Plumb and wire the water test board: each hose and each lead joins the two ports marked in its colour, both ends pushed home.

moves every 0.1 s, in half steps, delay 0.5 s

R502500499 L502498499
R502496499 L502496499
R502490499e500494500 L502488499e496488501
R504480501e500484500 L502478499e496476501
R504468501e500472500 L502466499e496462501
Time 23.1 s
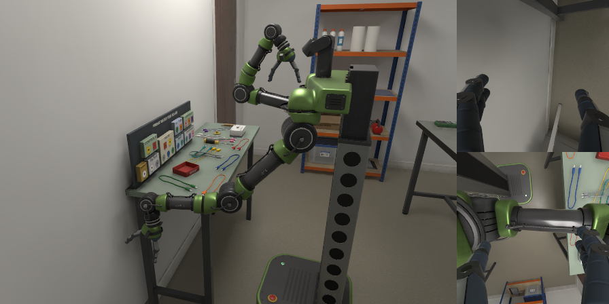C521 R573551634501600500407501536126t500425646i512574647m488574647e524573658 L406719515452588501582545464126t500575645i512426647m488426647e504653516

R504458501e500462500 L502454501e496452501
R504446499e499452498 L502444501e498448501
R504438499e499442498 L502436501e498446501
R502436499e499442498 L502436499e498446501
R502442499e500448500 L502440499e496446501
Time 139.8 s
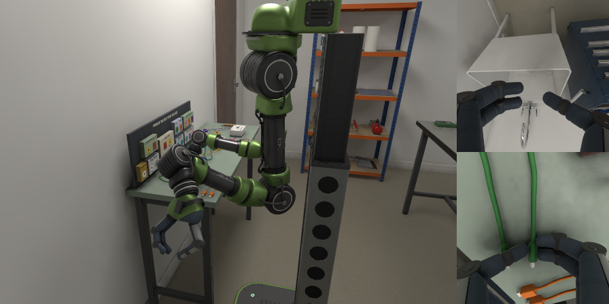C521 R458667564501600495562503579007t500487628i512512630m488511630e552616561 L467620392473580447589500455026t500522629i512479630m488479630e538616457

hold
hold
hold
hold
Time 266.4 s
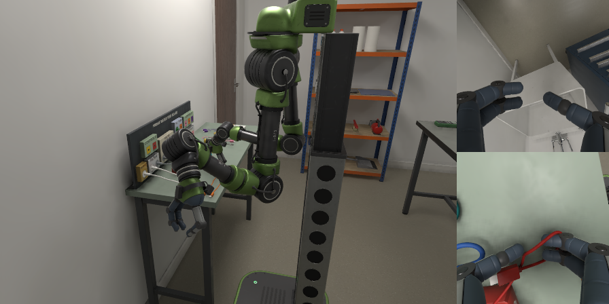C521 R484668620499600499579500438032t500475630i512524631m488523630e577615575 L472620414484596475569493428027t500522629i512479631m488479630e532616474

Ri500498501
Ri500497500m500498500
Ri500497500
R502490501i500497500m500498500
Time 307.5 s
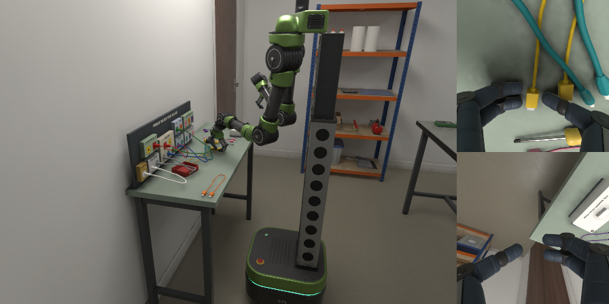C521 R567620769498596529404507472026t500478630i512521631m488521631e589616687 L487668684507599509420500560024t500520629i512479630m488479630e547613598

Lt500490494i500508496m500508495
Lt500490494i500509496m500509496
hold
hold
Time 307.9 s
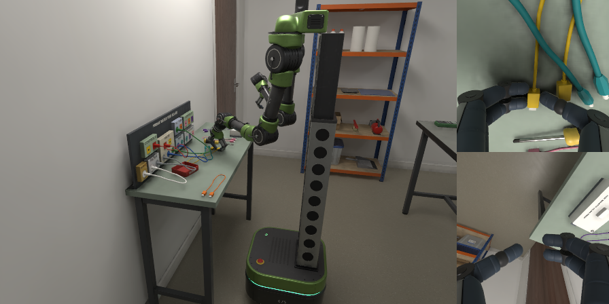C521 R567620769498596529404507472026t500478630i512521631m488521631e589616687 L486668684506599509420500560013t500517629i512486630m488486631e547613598

hold
Lt500491496
L503494497
L503478497
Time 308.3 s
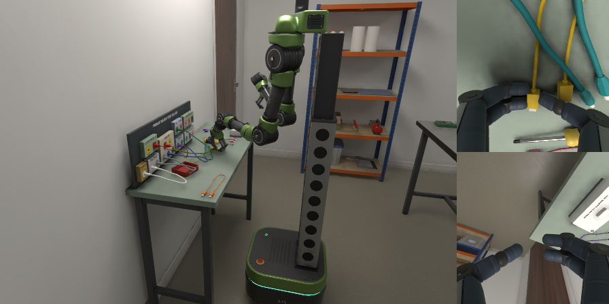C521 R567620769498596529404507472026t500478630i512521631m488521631e589616687 L486668684507599509420500560010t500515627i512487630m488487630e547613598

L501446498t500493497i500508496m500507496
L502406499t500495498i500506497m500506497
L501402498
L501432498
Lt500493497i500507496m500507496
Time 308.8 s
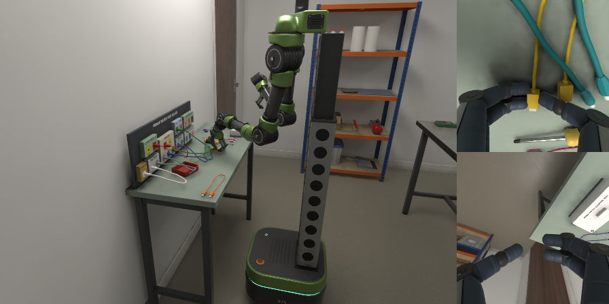C521 R567620769498596529404507472026t500478630i512521631m488521631e589616687 L487668684507599509420500560010t500514627i512487630m488487630e547613598

L501492498t500494498i500506497m500506497
hold
Lt500494497
hold
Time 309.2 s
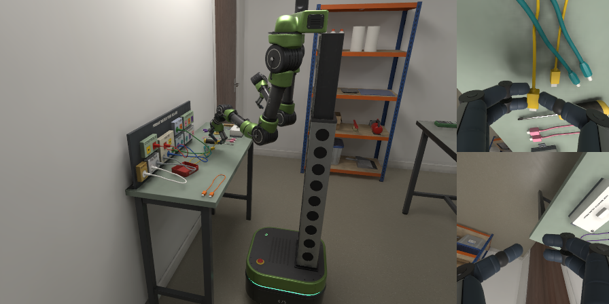C521 R567620769498596529404507472026t500478630i512521631m488521631e589616687 L487653684507599509420500560010t500515628i512487630m488487630e547613599

hold
L502498499
hold
hold
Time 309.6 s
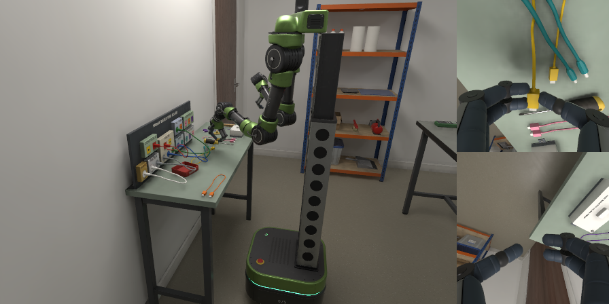C521 R567620769498596529404507472026t500478630i512521631m488521631e589616687 L487652684507599509420500560011t500515628i512487630m488487630e547613599

hold
L520482490500498500500
L540466482498494499500
L569456467495476497500
L587454457494456495500
L588452453499436498500i500507496m500507496
L576450454507424502500t500493496i500508495
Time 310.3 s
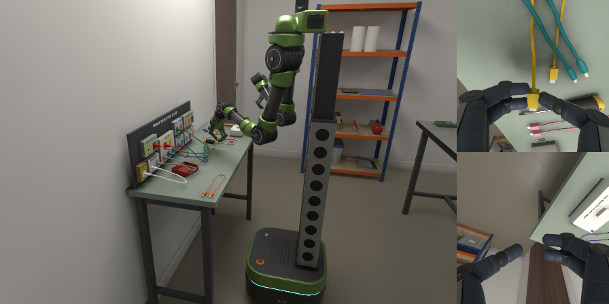C521 R567620769498596529404507472026t500478630i512521631m488521631e589616687 L487652684507599509420500560010t500515628i512487630m488487630e547613600

L560446455515418508500t500492495i500509495m500509495
L548444457521418515500t500491495
L538440459527420519500i500510495m500510495
L530438462532422524500
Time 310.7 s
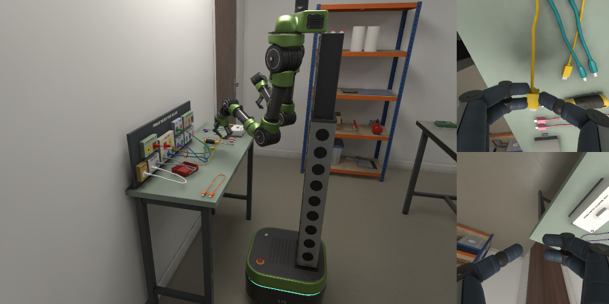C521 R567620769498596529404507472026t500478630i512521631m488521631e589616687 L496646680507599508414502550010t500515628i512487630m488487630e551614596

L524436461538424528500
L521436460541428534500
L517432459543434539500
L515424458546440543500
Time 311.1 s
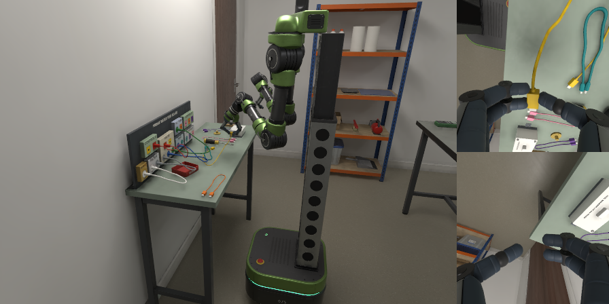C521 R567620769498596529404507472026t500478630i512521631m488521631e589616687 L508637673498599517400497507010t500514628i512487630m488488630e557616589

L511410455548446548500
L505396448547454551500
L498380444538464549500
L489368443530472545500
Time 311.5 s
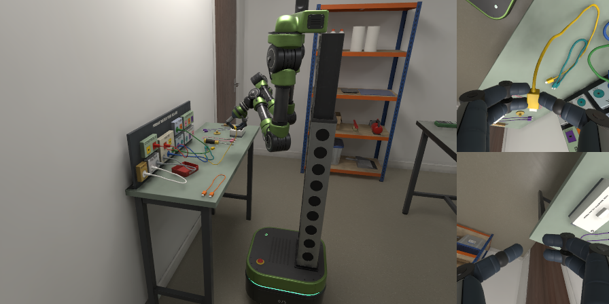C521 R567620769498596529404507472026t500478630i512521631m488521631e589616687 L512625666467589532412484455010t500515628i512488630m488488630e561616579

L481360445525474541500
L472358450521470535500
L461358460519462530500
L450358467517456522500
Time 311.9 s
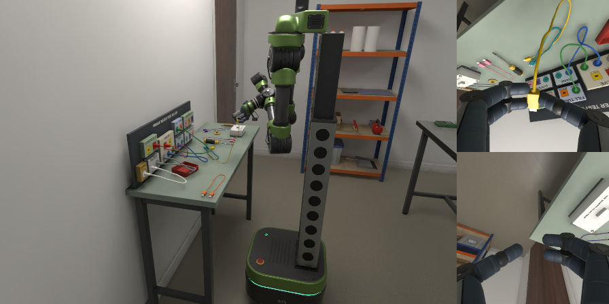C521 R567620769498596529404507472026t500478630i512521631m488521631e589616687 L512609658434565538436479426010t500515628i512488630m488488630e561616573

L446358466512452513500
L445358462509450502500
L445360456505450490500
L447366449502454479500
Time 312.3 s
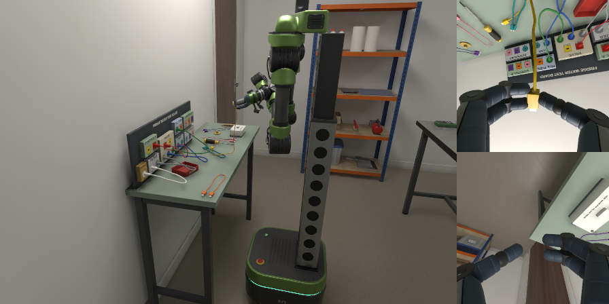C521 R567620769498596529404507472026t500478630i512521631m488521631e589616687 L509587650417544535452478415010t500515628i512488630m488488630e561616575

L452376443499464469500
L459388441495472464500t500491497i500510494
L470402440492482459500
L477416444489490457500
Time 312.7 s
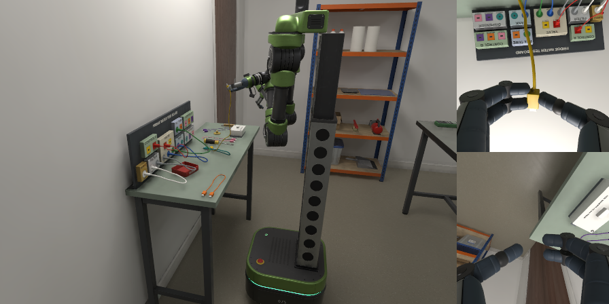C521 R567620769498596529404507472026t500478630i512521631m488521631e589616687 L499560643407535511482483403010t500515628i512488630m488488630e558612608

L480434456486494460500
L484452469484498467500
L490472482487500479500
L497486490
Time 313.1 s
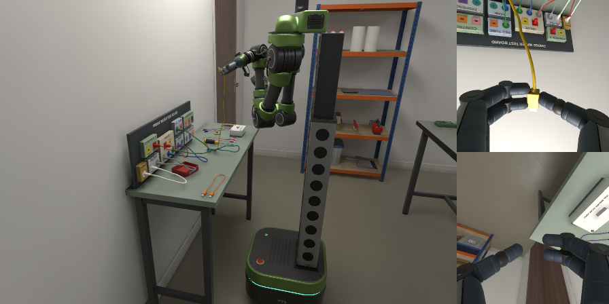C521 R567621769498596529404507472026t500478630i512521631m488521631e589616687 L491541635413549493499484401010t500515628i512488630m488488630e547599632

hold
L503498497
hold
hold
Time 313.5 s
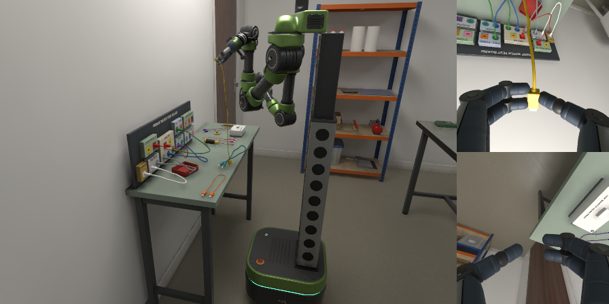C521 R567620769498596529404507472026t500478630i512521631m488521631e589616687 L487529627428568484499476403010t500515629i512487630m488488630e531581646

hold
hold
hold
hold
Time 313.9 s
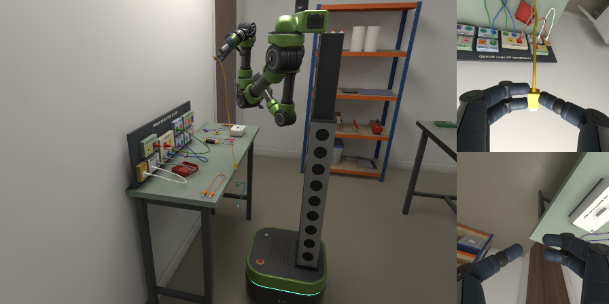C521 R567620769498596529404507472026t500478630i512521631m488521631e589616687 L487528626431570482498473404010t500515629i512487630m488488630e529579647

hold
hold
hold
hold
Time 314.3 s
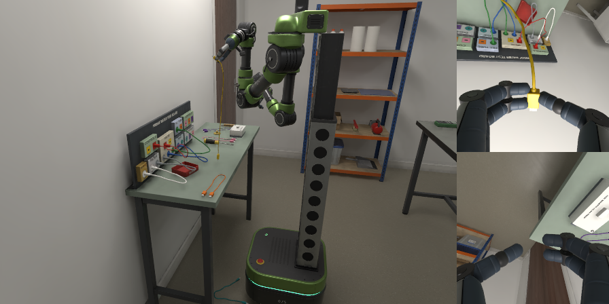C521 R567620769498596529404507472026t500478630i512521631m488521631e589616687 L487528626431570482498473404010t500515629i512487630m488488630e529579647

hold
hold
hold
hold
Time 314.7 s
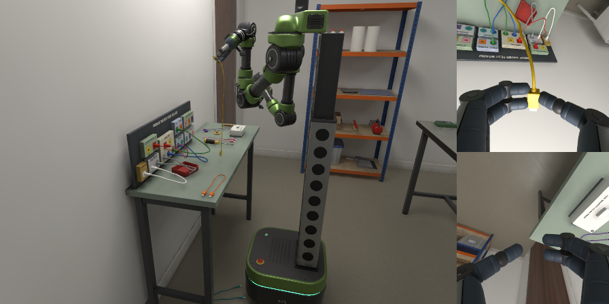C521 R567620769498596529404507472026t500478630i512521631m488521631e589616687 L487528626431570482498473404010t500515629i512487630m488488630e529579647

hold
hold
hold
hold
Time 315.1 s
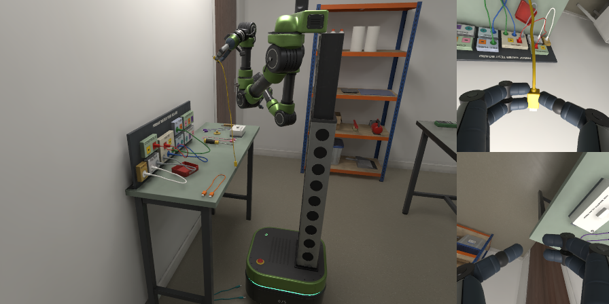C521 R567620769498596529404507472026t500478630i512521631m488521631e589616687 L487528626431570482498473404010t500515629i512487630m488488630e529579647

hold
hold
hold
hold
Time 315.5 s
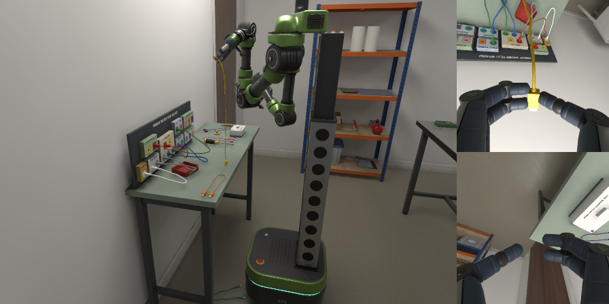C521 R567620769498596529404507472026t500478630i512521631m488521631e589616687 L487528626431570482498473404010t500515629i512487630m488488630e529579647

hold
hold
hold
hold
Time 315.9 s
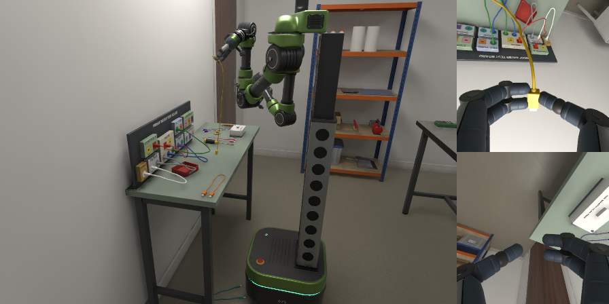C521 R567620769498596529404507472026t500478630i512521631m488521631e589616687 L487528626431570482498473404010t500515629i512487630m488488630e529579647

hold
hold
hold
hold
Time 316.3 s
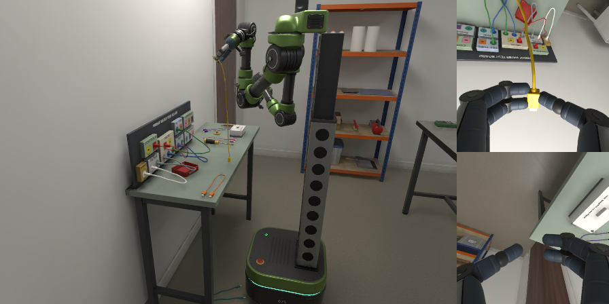C521 R567620769498596529404507472026t500478630i512521631m488521631e589616687 L487528626431570482498473404010t500515629i512487630m488488630e529579647

Lt500491494i500511493m500509495
hold
hold
hold
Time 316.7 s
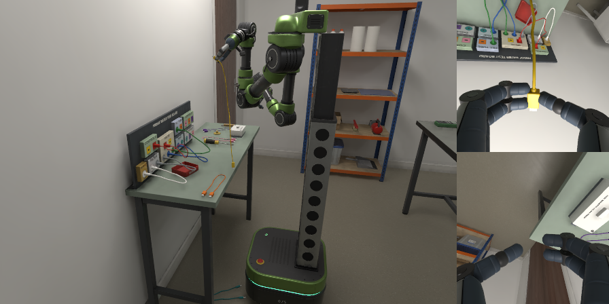C521 R567620769498596529404507472026t500478630i512521631m488521631e589616687 L487528626431570482498473404010t500515629i512487630m488488630e529579647

hold
hold
hold
hold
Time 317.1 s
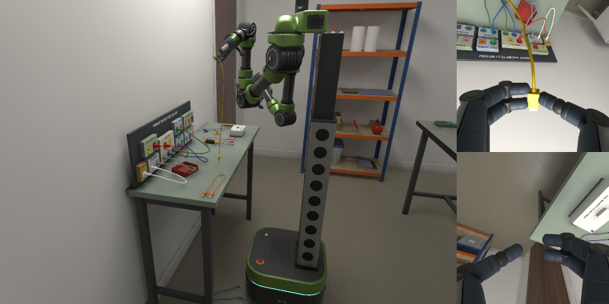C521 R567620769498596529404507472026t500478630i512521631m488521631e589616687 L487528626431570482498473404010t500515628i512488630m488488630e529579647

hold
hold
hold
hold
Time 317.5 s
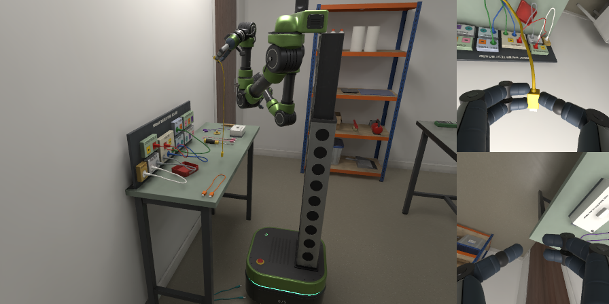C521 R567620769498596529404507472026t500478630i512521631m488521631e589616687 L487528626431570482498473404010t500515628i512488630m488488630e529579647

hold
hold
hold
Lt500491496
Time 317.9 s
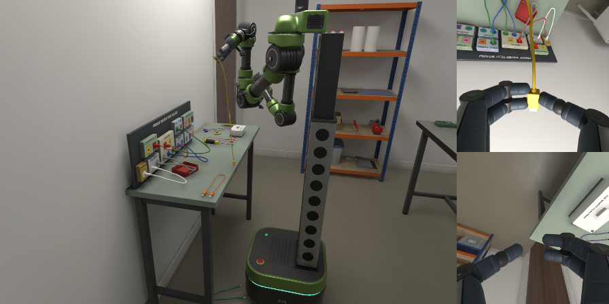C521 R567620769498596529404507472026t500478630i512521631m488521631e589616687 L487528626431570482498473404010t500515628i512488630m488488630e529579647

hold
hold
hold
hold
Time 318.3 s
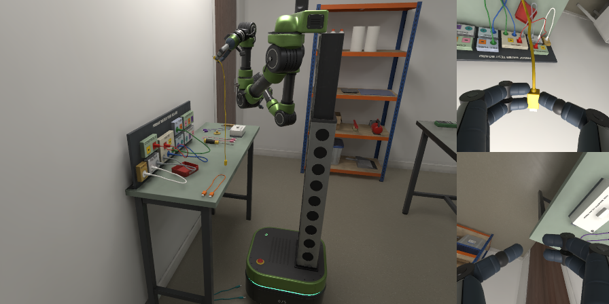C521 R567620769498596529404507472026t500478630i512521631m488521631e589616687 L487528626431570482498473404010t500515628i512488630m488488630e529579647

hold
hold
hold
hold
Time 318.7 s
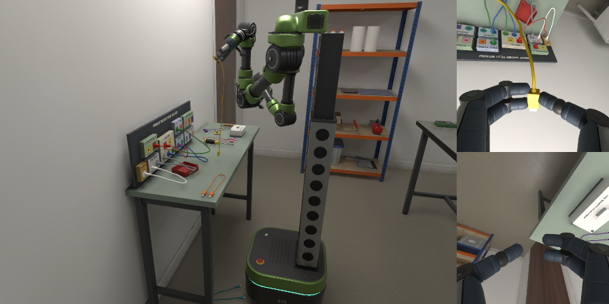C521 R567620769498596529404507472026t500478630i512521631m488521631e589616687 L487528626431570482498473404010t500515628i512488630m488488630e529579647

hold
hold
hold
hold
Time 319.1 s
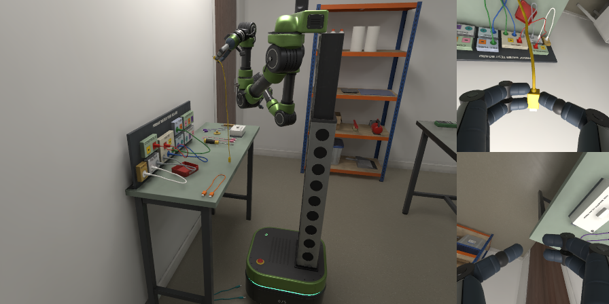C521 R567620769498596529404507472026t500478630i512521631m488521631e589616687 L487528626431570482498473404010t500515628i512488630m488488630e529579647

hold
hold
hold
hold
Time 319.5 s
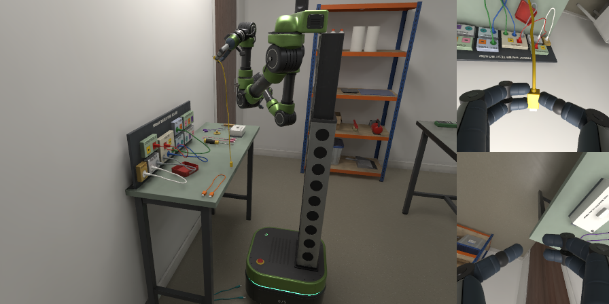C521 R567620769498596529404507472026t500478630i512521631m488521631e589616687 L487528626431570482498473404010t500515628i512488630m488488630e529579647

hold
hold
hold
hold
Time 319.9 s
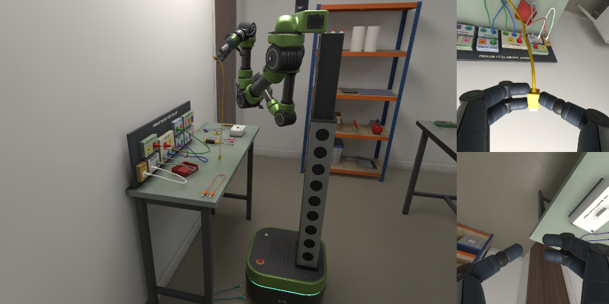C521 R567620769498596529404507472026t500478630i512521631m488521631e589616687 L487528626431570482498473404010t500515628i512488630m488488630e529579647

hold
hold
hold
hold
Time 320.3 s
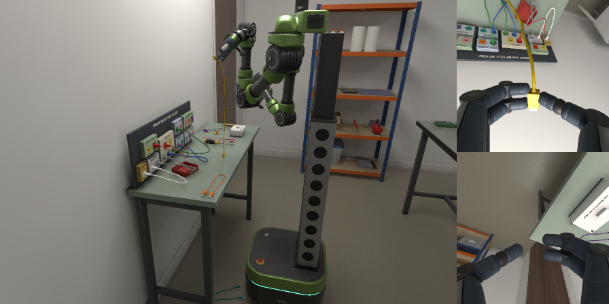C521 R567620769498596529404507472026t500478630i512521631m488521631e589616687 L487528626431570482498473404010t500515628i512488630m488488630e529579647

hold
hold
hold
hold
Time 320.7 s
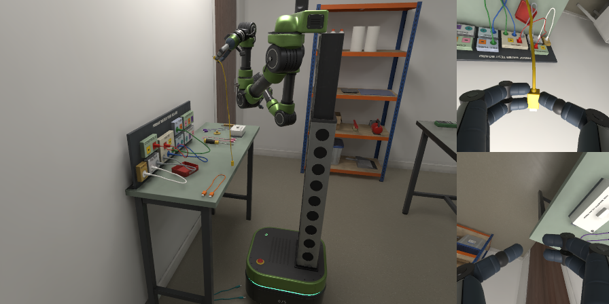C521 R567620769498596529404507472026t500478630i512521631m488521631e589616687 L487528626431570482498473404010t500515628i512488630m488488630e529579647

hold
hold
hold
hold
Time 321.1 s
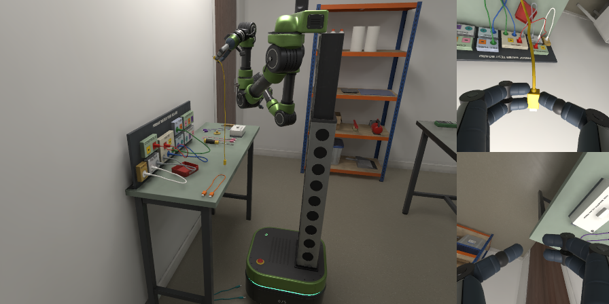C521 R567620769498596529404507472026t500478630i512521631m488521631e589616687 L487528626431570482498473404010t500515628i512488630m488488630e529579647

hold
Lt500492497i500511493
hold
hold
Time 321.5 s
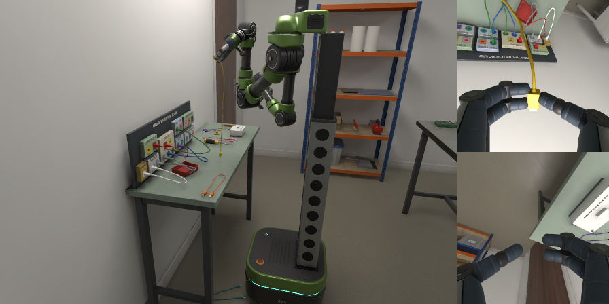C521 R567620769498596529404507472026t500478630i512521631m488521631e589616687 L487528626431570482498473404010t500515628i512488630m488488630e529579647

hold
hold
hold
hold
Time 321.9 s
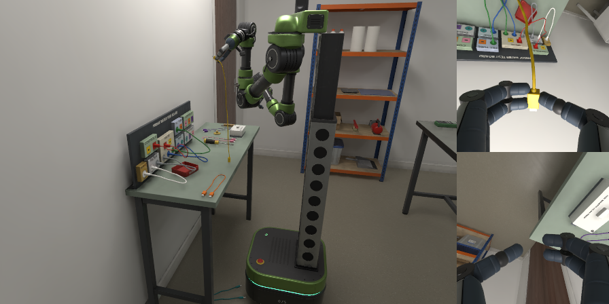C521 R567620769498596529404507472026t500478630i512521631m488521631e589616687 L487528626431570482498473404010t500515628i512488630m488488630e529579647

hold
hold
hold
hold
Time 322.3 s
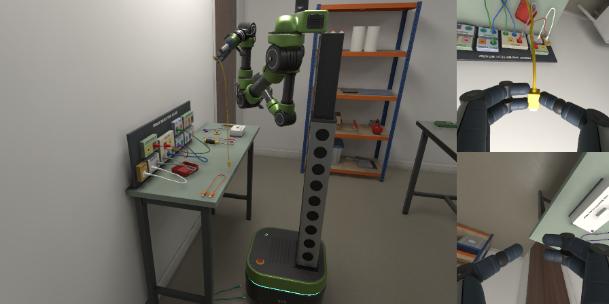C521 R567620769498596529404507472026t500478630i512521631m488521631e589616687 L487528626431570482498473404010t500515629i512488630m488488630e529579647

hold
hold
hold
hold
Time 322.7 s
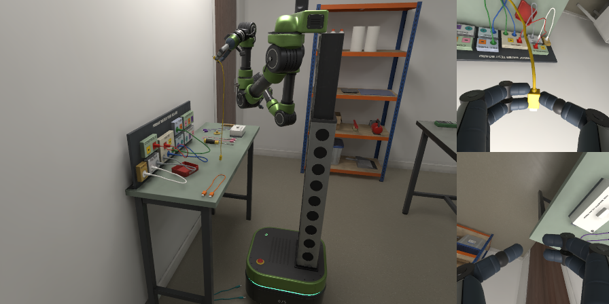C521 R567620769498596529404507472026t500478630i512521631m488521631e589616687 L487528626431570482498473404010t500515629i512488630m488488630e529579647

hold
hold
hold
hold
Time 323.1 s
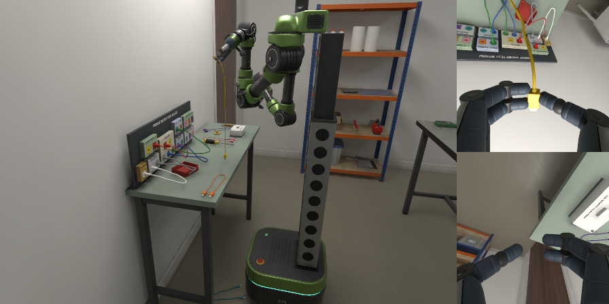C521 R567620769498596529404507472026t500478630i512521631m488521631e589616687 L487528626431570482498473404010t500515629i512488630m488488630e529579647

hold
hold
hold
hold
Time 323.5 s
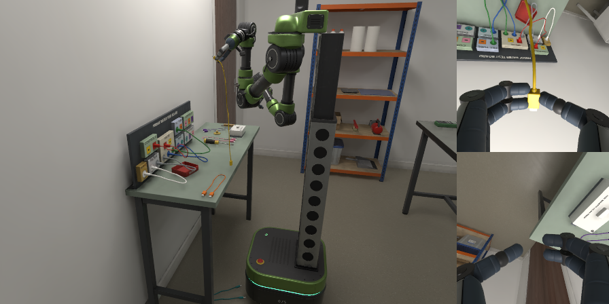C521 R567620769498596529404507472026t500478630i512521631m488521631e589616687 L487528626431570482498473404010t500515629i512488630m488488630e529579647

hold
hold
hold
hold
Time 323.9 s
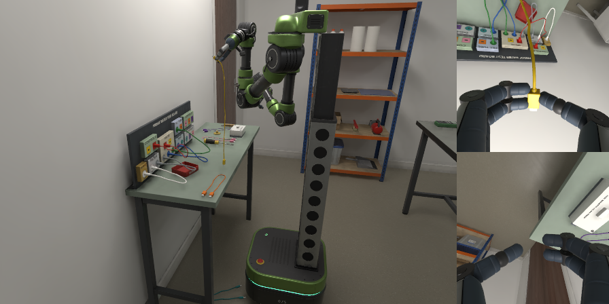C521 R567620769498596529404507472026t500478630i512521631m488521631e589616687 L487528626431570482498473404010t500515629i512488630m488488630e529579647

hold
hold
hold
hold
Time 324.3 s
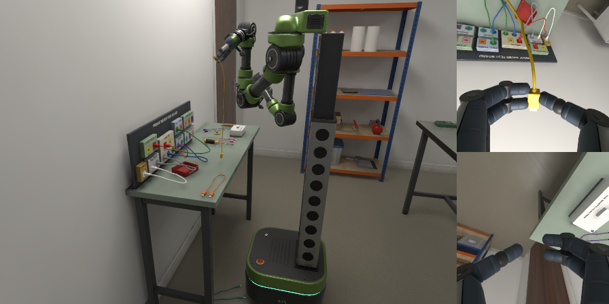C521 R567620769498596529404507472026t500478630i512521631m488521631e589616687 L487528626431570482498473404010t500515629i512488630m488488630e529579647

hold
Lt500491495
hold
hold
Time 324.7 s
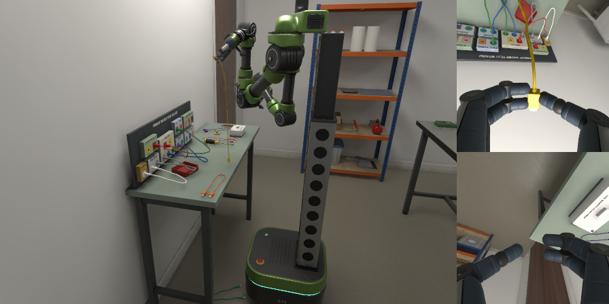C521 R567620769498596529404507472026t500478630i512521631m488521631e589616687 L487528626431570482498473404010t500515629i512488630m488488630e529579647

hold
hold
hold
hold
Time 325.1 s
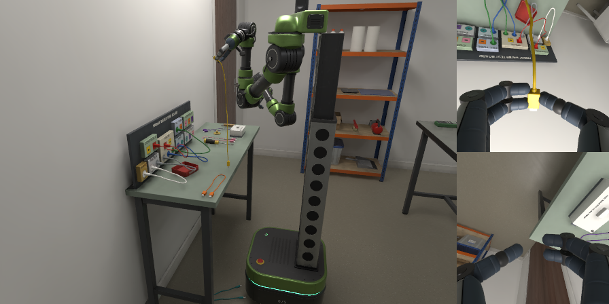C521 R567620769498596529404507472026t500478630i512521631m488521631e589616687 L487528626431570482498473404010t500515629i512488630m488488630e529579647

hold
hold
hold
hold
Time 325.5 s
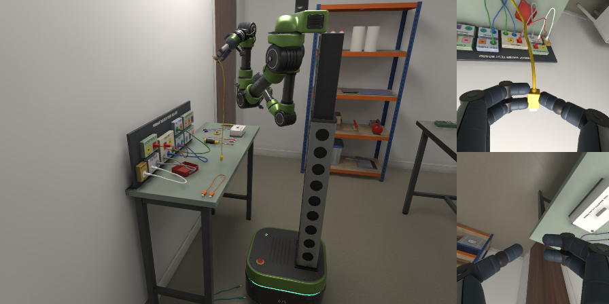C521 R567620769498596529404507472026t500478630i512521631m488521631e589616687 L487528626431570482498473404010t500515628i512488630m488488630e529579647

hold
hold
hold
hold
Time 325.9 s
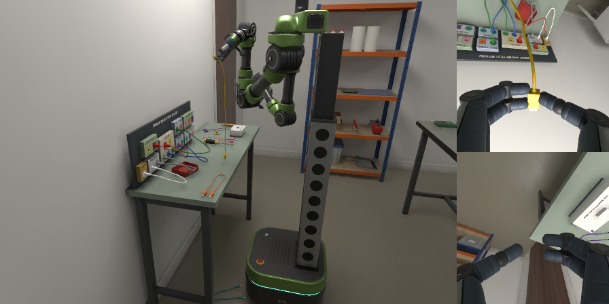C521 R567620769498596529404507472026t500478630i512521631m488521631e589616687 L487528626431570482498473404010t500515628i512488630m488488630e529579647

hold
hold
hold
hold
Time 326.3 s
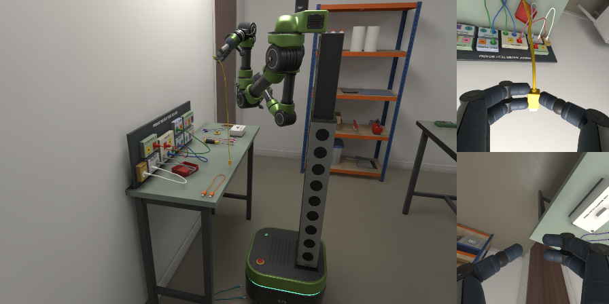C521 R567620769498596529404507472026t500478630i512521631m488521631e589616687 L487528626431570482498473404010t500515628i512488630m488488630e529579647

hold
hold
hold
hold
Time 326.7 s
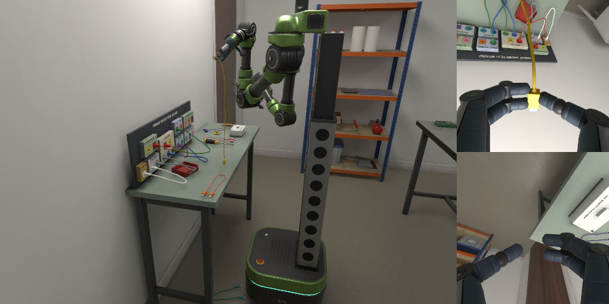C521 R567620769498596529404507472026t500478630i512521631m488521631e589616687 L487528626431570482498473404010t500515628i512488630m488488630e529579647

hold
hold
hold
hold
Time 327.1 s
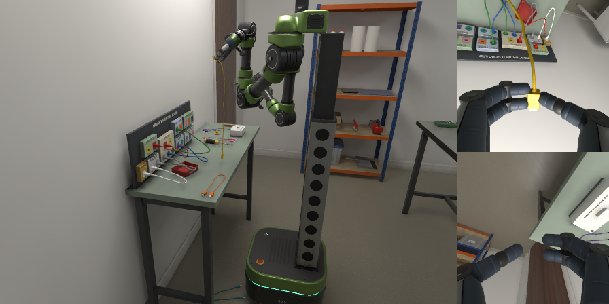C521 R567620769498596529404507472026t500478630i512521631m488521631e589616687 L487528626431570482498473404010t500515628i512488630m488488630e529579647

hold
hold
hold
hold
